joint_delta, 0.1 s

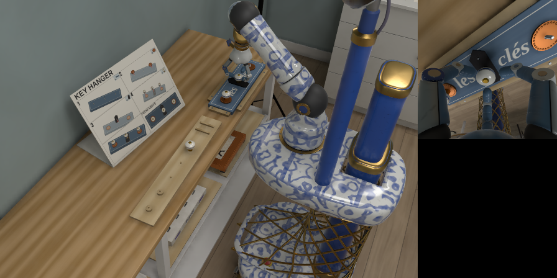R joints 6 49 -46 102 46 49 78, 431 -299 53, 1 0 -100, -88 -47 -1, 46, tips 0 -31 133, 27 16 133, -27 15 133. Torso joints 534. Base. Camera -153 1157 1265, 31 -63 -71, -89 -45 1

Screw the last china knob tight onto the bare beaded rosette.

R503448519505431506347503t500498501i502501501m498501501
